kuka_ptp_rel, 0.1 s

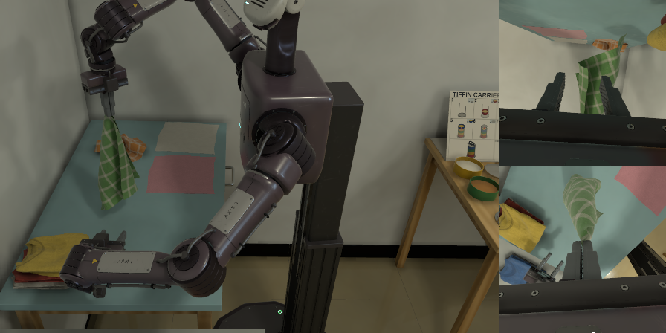R joints 144 24 -131 96 -71 46 28, 496 -153 1255, 0 0 -100, -82 -57 0, 2. L joints 54 40 -74 69 -55 50 16, 494 65 988, -17 -94 -29, 98 -17 -1, 45. Torso joints 847. Base. Camera 278 1016 1868, -13 -81 -57, -99 13 4

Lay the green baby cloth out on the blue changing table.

R: PTP_REL {A1 0.62, A2 -0.19, A3 -0.43, A4 0.11, A5 0.30, A6 0.57, A7 -2.78}
R: GRIP(0.0)
L: PTP_REL {A1 -0.38, A2 -0.55, A3 0.24, A4 -0.27, A5 0.49, A6 0.45, A7 -0.20}
L: GRIP(47.7)
